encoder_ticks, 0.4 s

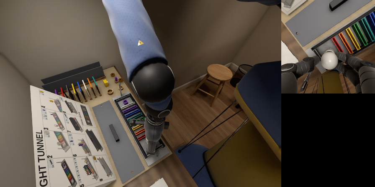R joints 96 28 -119 135 -67 -15 -63, 475 -97 105, 1 1 -100, -25 -97 -1, 42, tips 0 -33 176, 15 31 178, -15 31 178. Torso joints 841. Base. Camera 549 94 663, -9 -62 -78, -99 13 1
3143,2370,690,3585,1288,1878,1329,42,0,-33,176,15,31,178,-15,31,178,841,0,0,2048

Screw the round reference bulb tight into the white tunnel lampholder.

3145,2367,685,3588,1290,1874,1172,22,0,-27,174,15,26,176,-15,26,177,841,0,0,2048
